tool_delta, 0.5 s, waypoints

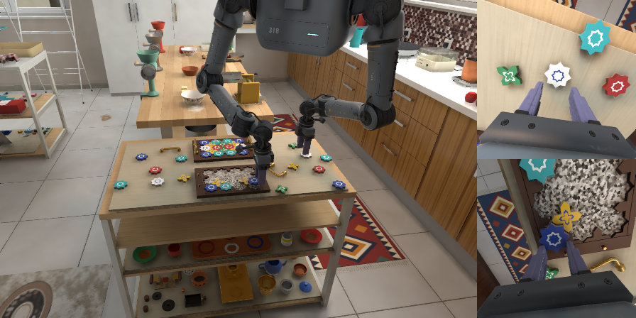R 101 729 1068, 0 100 0, -16 0 99, 39. L 315 730 1319, 0 100 0, 27 0 -96, 52. Base. Camera 785, 1 51 86, 100 -2 0

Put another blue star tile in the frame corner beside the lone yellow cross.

R500499515500500499495 L500500500 B500500500
